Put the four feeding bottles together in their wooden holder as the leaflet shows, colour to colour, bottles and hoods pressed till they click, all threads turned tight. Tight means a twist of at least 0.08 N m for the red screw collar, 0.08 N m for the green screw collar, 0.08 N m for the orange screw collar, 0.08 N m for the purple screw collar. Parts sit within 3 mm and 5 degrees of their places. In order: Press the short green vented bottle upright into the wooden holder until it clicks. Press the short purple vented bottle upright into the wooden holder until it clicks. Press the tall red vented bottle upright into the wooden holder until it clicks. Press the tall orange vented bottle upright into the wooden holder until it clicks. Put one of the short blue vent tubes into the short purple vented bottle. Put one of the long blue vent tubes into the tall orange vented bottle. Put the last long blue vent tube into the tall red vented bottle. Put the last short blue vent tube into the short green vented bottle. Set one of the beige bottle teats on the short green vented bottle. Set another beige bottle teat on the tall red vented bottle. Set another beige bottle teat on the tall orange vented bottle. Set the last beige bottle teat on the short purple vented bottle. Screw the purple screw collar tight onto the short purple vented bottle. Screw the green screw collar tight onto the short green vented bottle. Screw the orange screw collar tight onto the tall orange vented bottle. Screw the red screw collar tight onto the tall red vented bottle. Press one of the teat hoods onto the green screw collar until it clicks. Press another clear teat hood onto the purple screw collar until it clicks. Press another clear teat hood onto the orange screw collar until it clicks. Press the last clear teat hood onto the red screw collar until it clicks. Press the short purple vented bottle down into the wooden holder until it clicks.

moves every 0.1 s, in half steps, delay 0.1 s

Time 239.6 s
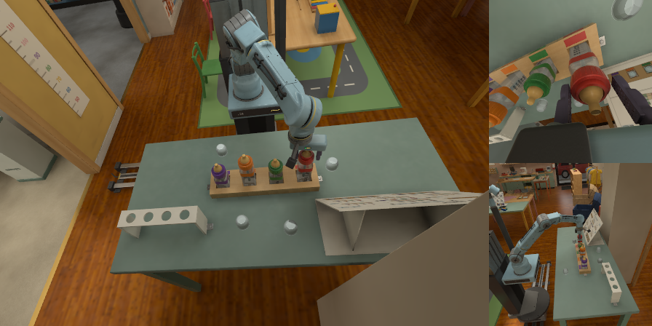C555 R517665364499600500599501484052e482595435

hold
R500500500500500500494
hold
R500500502500504500500
R503502507500528500500
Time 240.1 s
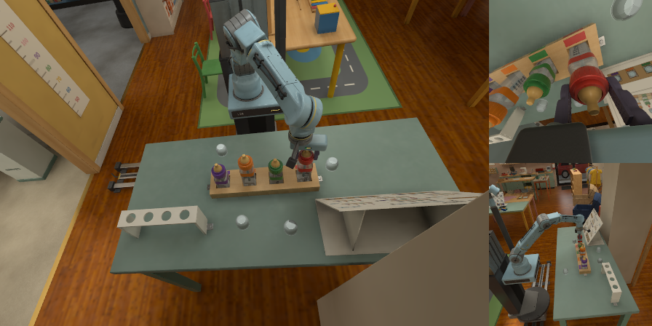C555 R517665364499600500598501483048e482595435

R504506511500556500500
R507506516500580500500
R511506516500596500500
R515506515500602500500
R518506512500600500500
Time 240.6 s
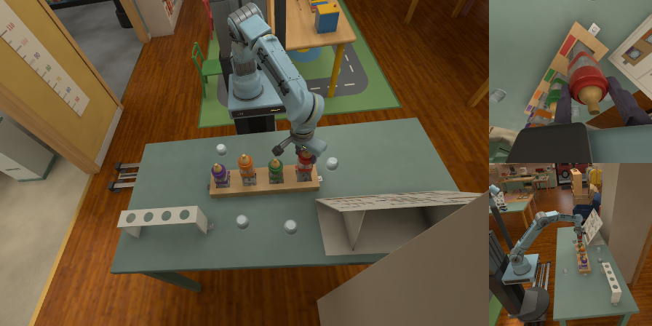C555 R520665368499600500560501420048e487592439

R521506508498602500500
R522506504498602500500
R521506498498602500500
R522506494500604500500
R520506490498606500500e542510502
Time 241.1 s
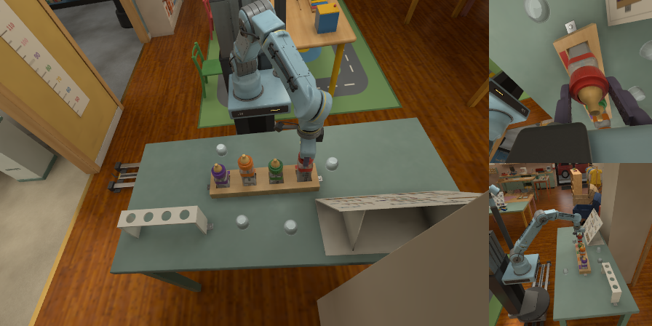C555 R526665369499600500467500405048e495592441

R519506485498610500500e545514501
R516506481498610500500
R511506478500610500500
R507506475500610502500
R503506474500612502500
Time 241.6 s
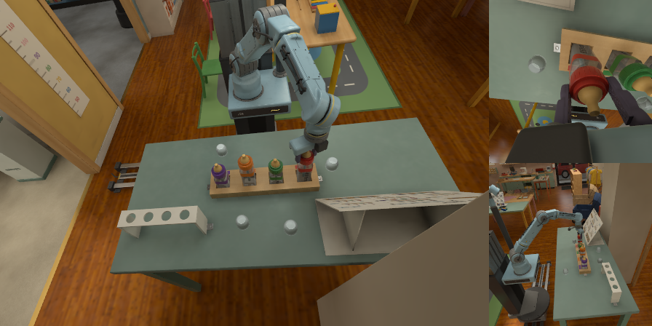C555 R530665365500600500404500472048e504595441

R497506475500612502500
R491506476500612502500
R486506479500612502500
R483506480500614502500
R480506486500610502500
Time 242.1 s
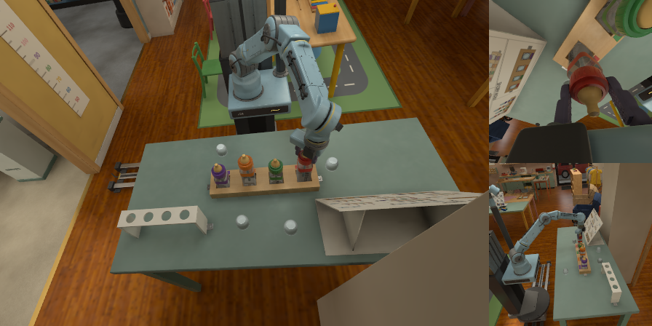C555 R528665359500600500437500578048e512603438

R478506489500612500500
R475506493500612500500
R476506499500614500500
R477506504500612502500
R478506510500614502500
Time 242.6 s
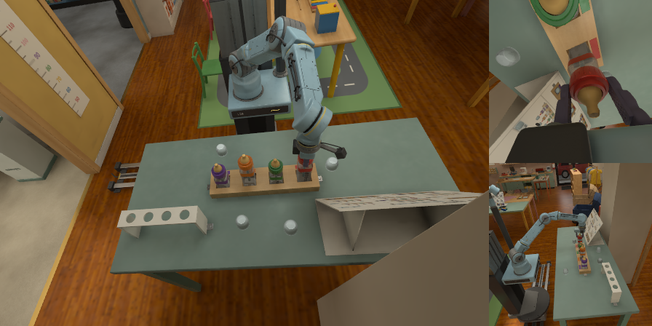C555 R523665358500600500528500596048e516605438

R481506513500612500500e536510515
R482506517500614500500
R488506520500612500500
R493506523500612500500
R498506522500604500500
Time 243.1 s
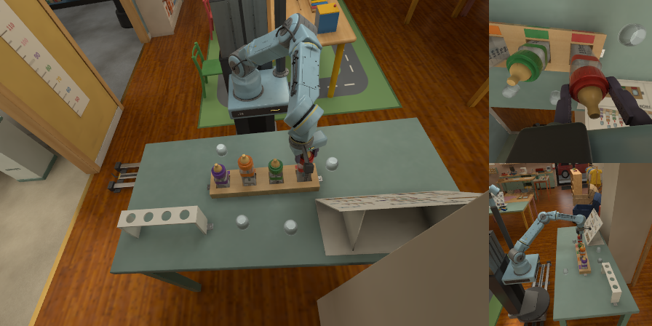C555 R518665362500600500597500523048e524607443

R502506519500590500500
R504506513500564500500
R503504507500536500500
R502504502500512500504
R500504500
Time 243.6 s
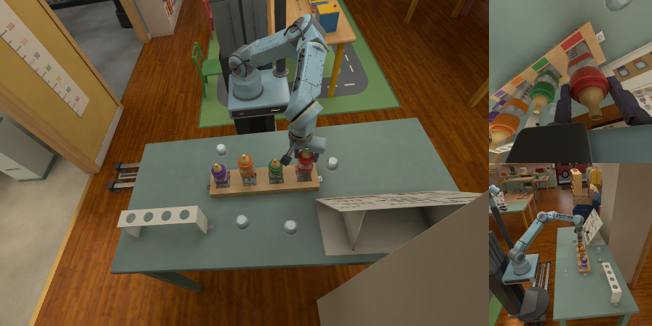C555 R519666366499600499594500466049e532610447

hold
hold
R500504500502502500504
hold
hold
R498504500500502500510
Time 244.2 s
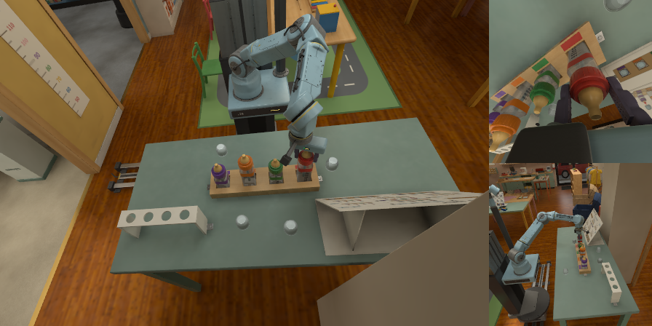C555 R519666366500600500594500465049e532610446

hold
R500502500
hold
R498498498500490500500
R493498493500464500500
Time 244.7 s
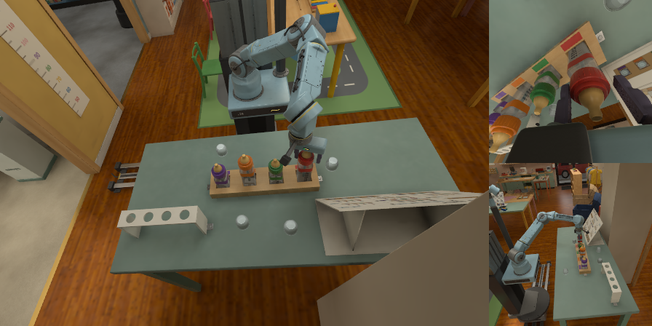C555 R519666365500600500595500468059e532610446

R493498486500438500500
R494496480500414500500
R499496475500400500500
R505498474500394500500
R512500478500400502500
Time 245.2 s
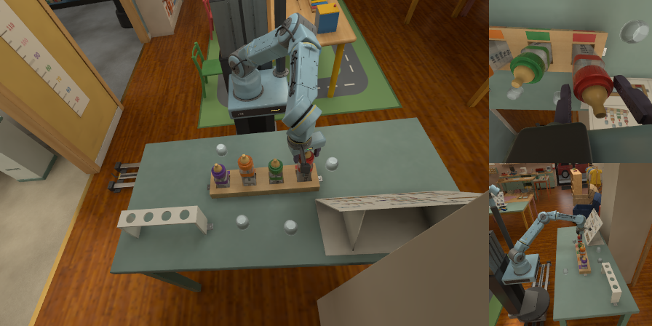C555 R518665360500600500588500547059e522606441

R516500489500418500500
R515500497500442500500
R508500500500472500500
R502500498
hold
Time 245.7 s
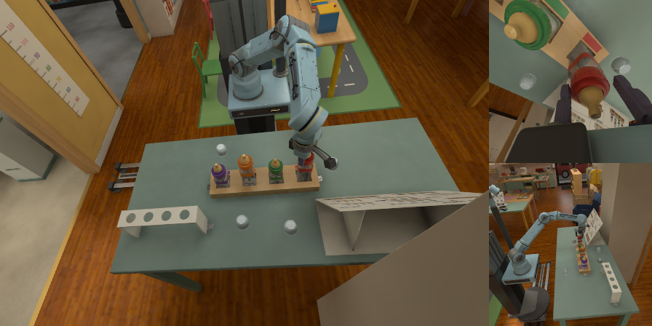C555 R521665358499600500558501581059e518605440

R500500500500500500500
hold
R502500500500500500486
hold
hold
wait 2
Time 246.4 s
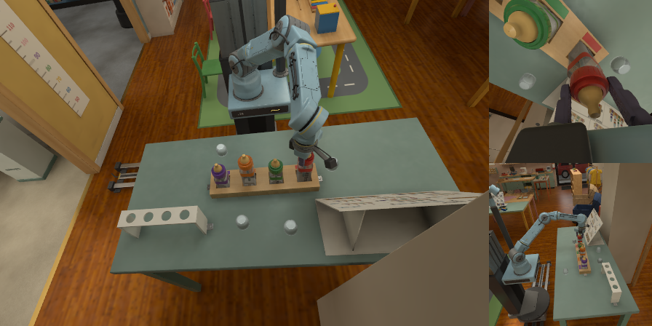C555 R521665358499600500558501581049e518605440

hold
R498502502500510500494
R493504505500532500500
R492506509500558500500
R491506513500580500500
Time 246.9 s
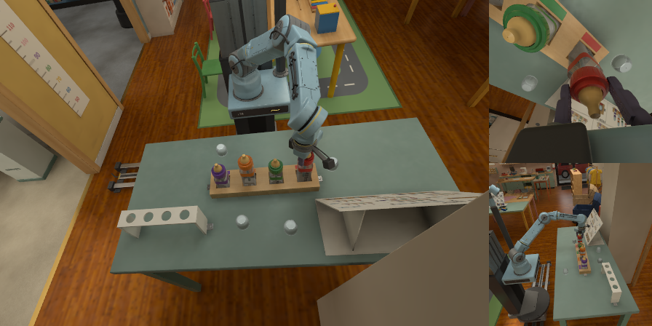C555 R520665359500600500570500572050e520605441

R491506515500586500500e534512515
R493504515500578500500
R496504511500558500500
R499502506500534500500
hold
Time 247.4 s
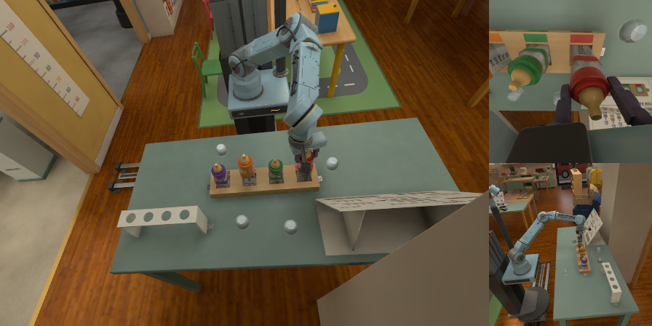C555 R518666362500600499598500519049e526607444

hold
R500502500500504500510
hold
hold
hold
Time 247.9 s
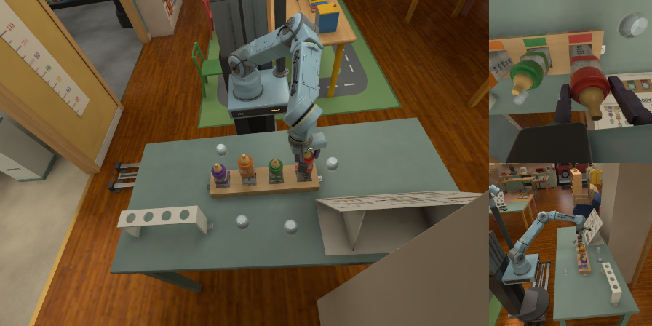C555 R518666362500600500599500517059e526607444

R500500500
hold
hold
R496478499
R493454505500496500500
R499446535500478500500
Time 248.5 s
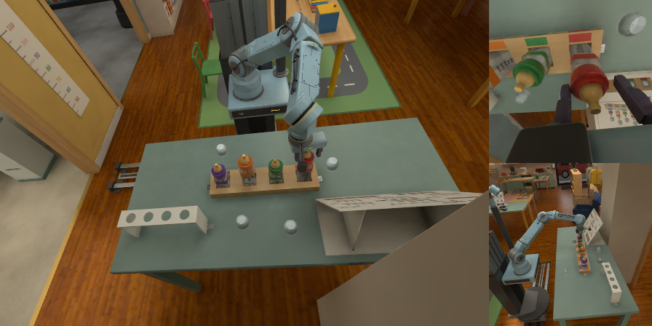C555 R518661363500600500599500517059e525605444

R512458564502456502496
R539490571502446502500
R560528559500444500500
R570556538502444500500
R571566522502444500500
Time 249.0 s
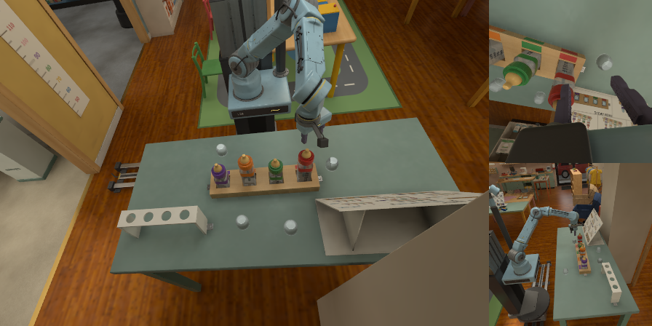C555 R529662378499600500579501561055e528596458

R570574506500444500500
R569574493500446500500
R565572478500446500500
R557568468500448500500
R546552464500456500500
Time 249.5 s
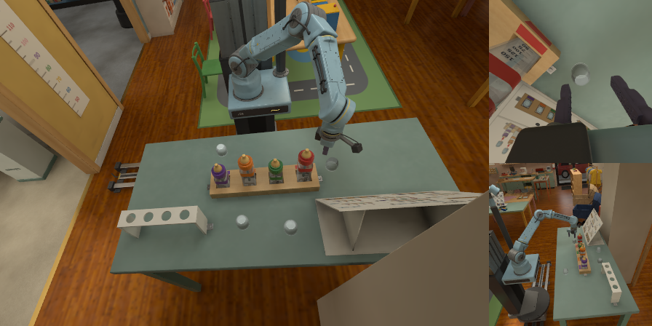C555 R547682375499600500538500593055e534607451

R531532467500470498500
R516516481500484498500
R504506493
hold
R500498500500500500500
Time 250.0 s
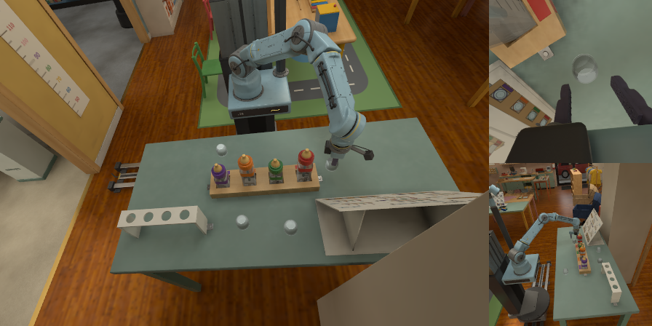C555 R552687370499600500524500597055e534612446

R500498500
R500504500
R500532500
R502560500
R502562500
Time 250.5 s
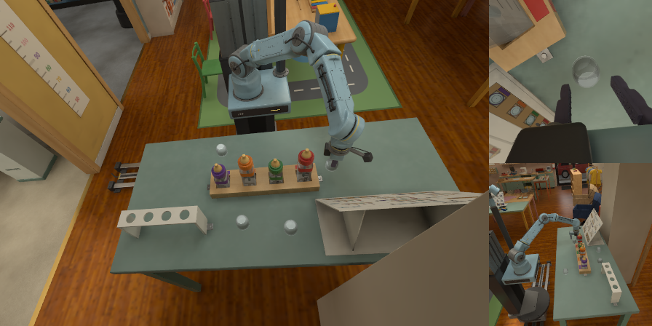C555 R552694370499600500523500597055e535615445

R500546502
R499528506
R501516506
R501506504
hold
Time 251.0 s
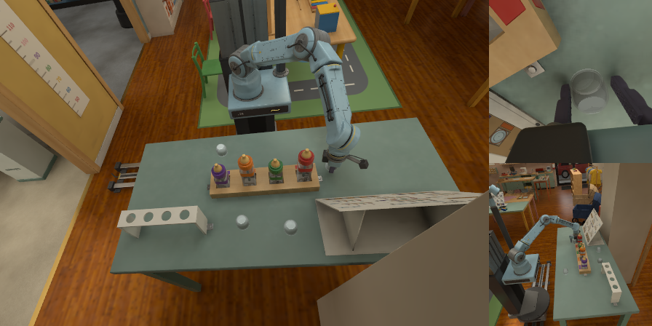C555 R552701371499600500523500597055e537618445

hold
R500500500500500500483
hold
hold
hold
hold
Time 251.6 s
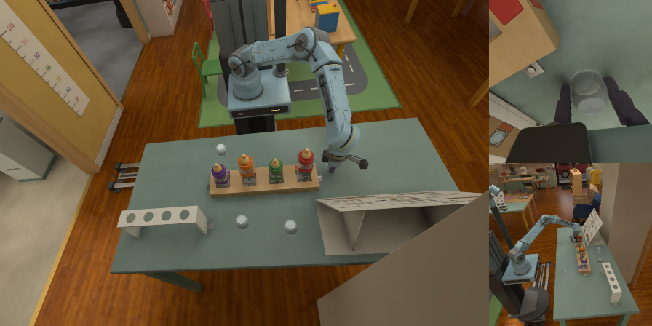C555 R552701371499600500523500597045e537618445

hold
R500500500500500500490
hold
hold
hold
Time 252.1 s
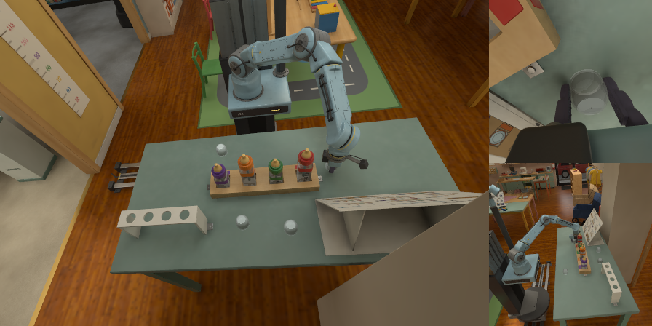C555 R552701371499600500523500597044e537618445

hold
R499476504500496500500
R496450511500490500500
R485424524500478500500
R473414531500466500500
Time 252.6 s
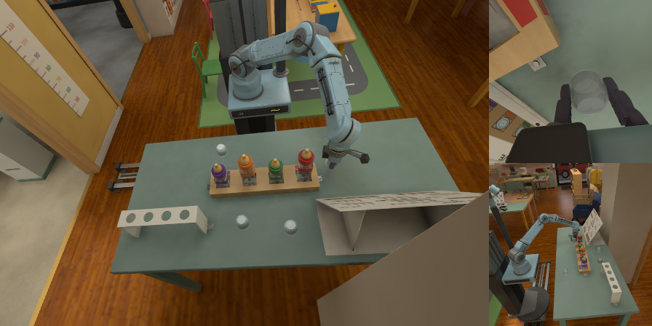C555 R551694373499600500518500598044e535614446

R459406533500462500500
R448408526502460500500
R436418514502460500500
R425422506500460500500
R418432494500460500500
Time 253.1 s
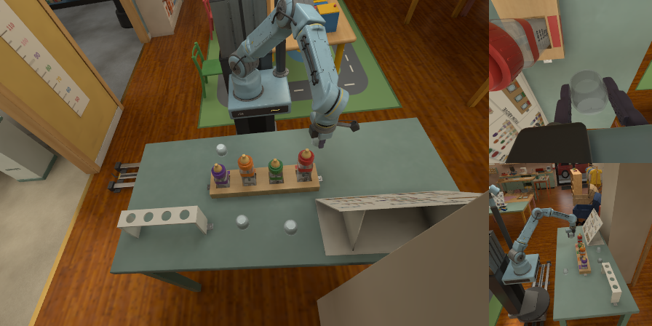C555 R537670379500600500481500598044e523594455

R412438483500460502500
R408452470500460502500
R410464460500460500500
R415482445502460500500
R428498433500462500500
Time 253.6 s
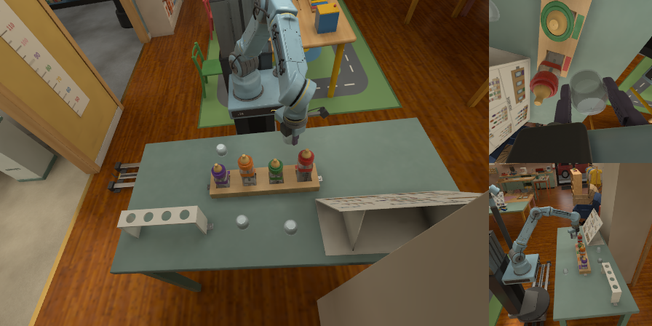C555 R513656372499600500445500584044e506587453

R454514436500468500500
R475520450500476500500
R491514472498488500500
hold
hold
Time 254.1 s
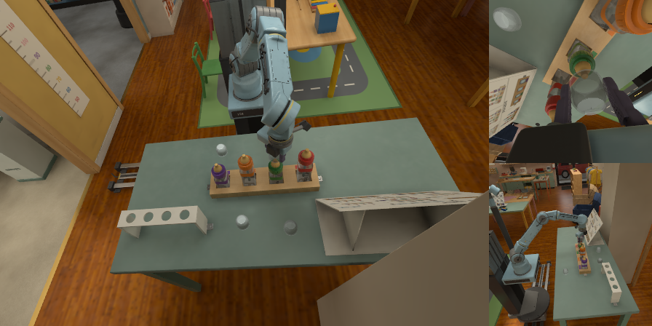C555 R503659359500600500428500569044e499595440

hold
hold
hold
R500518502
R498534502502500500500e511508494
R498538500e512512492
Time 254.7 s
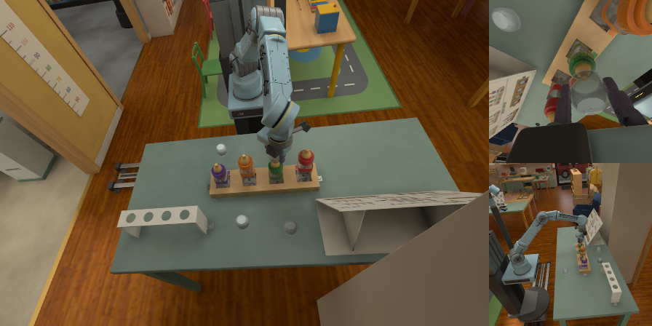C555 R503662359500600500428499570044e500595439

R500536500
R500530502
R500522500
R500516500
R500512500
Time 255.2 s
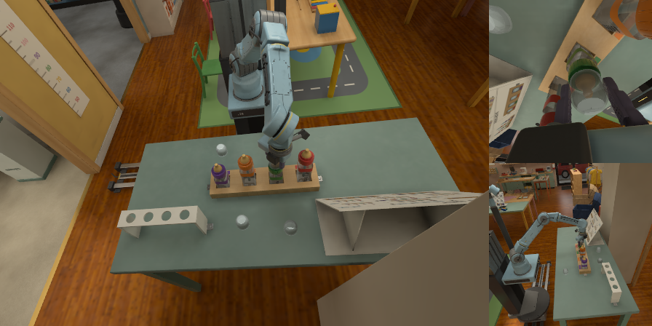C555 R503670359499600501428499569044e501597438

R500516500
R500522500
R502532502500500498500
R502540502
R502542502501500496500
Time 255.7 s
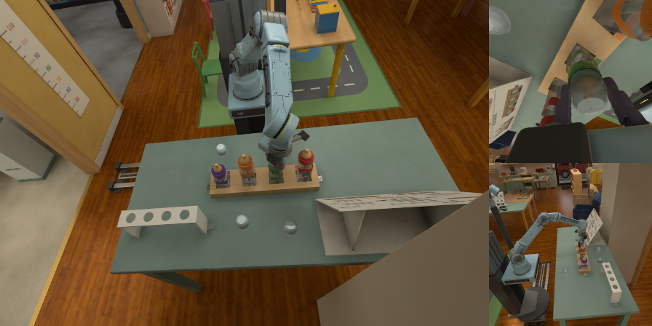C555 R503671359499600500428499569044e502597438

R502540502
hold
hold
R500522502500500498500
R500508502500500500500
R500500502
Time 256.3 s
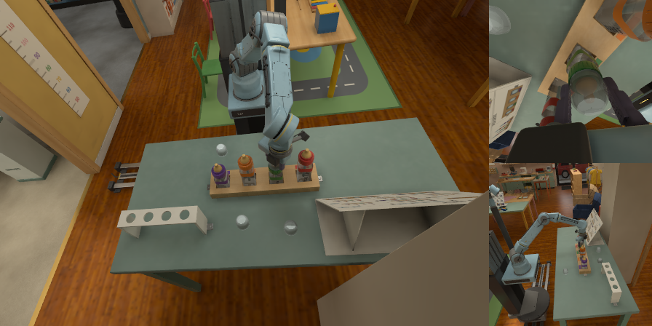C555 R503671359499600500428499569044e502597438

R500494500
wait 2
R500498500
R500502500
hold
R500504500500500500510
hold
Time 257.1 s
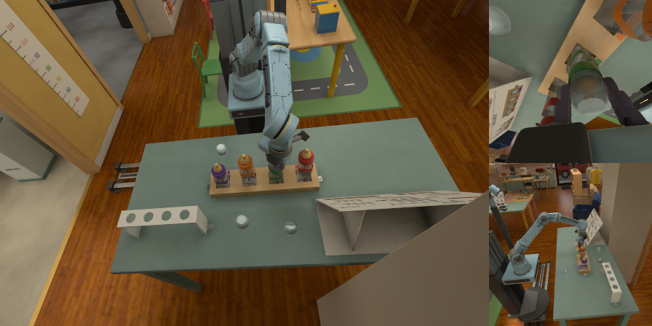C555 R503671359499600500428499569045e502597438

hold
hold
hold
hold
R502474498
R503446495
